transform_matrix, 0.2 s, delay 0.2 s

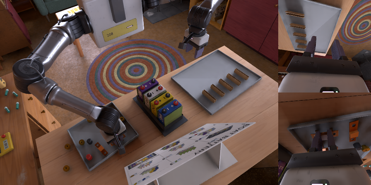R 572 -282 28, 0 1 -100, 12 -99 -1, 18. L 457 206 208, 0 0 -100, -100 -9 0, 47. Base. Camera 954 -295 799, -57 23 -79, 48 87 -10
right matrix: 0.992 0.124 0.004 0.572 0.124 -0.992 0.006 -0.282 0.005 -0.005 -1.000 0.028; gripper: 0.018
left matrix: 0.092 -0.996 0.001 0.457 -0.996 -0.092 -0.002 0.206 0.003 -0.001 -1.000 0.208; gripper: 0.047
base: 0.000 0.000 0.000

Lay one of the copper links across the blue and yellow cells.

right matrix: 0.993 0.115 0.004 0.572 0.115 -0.993 0.006 -0.281 0.005 -0.005 -1.000 0.041; gripper: 0.000
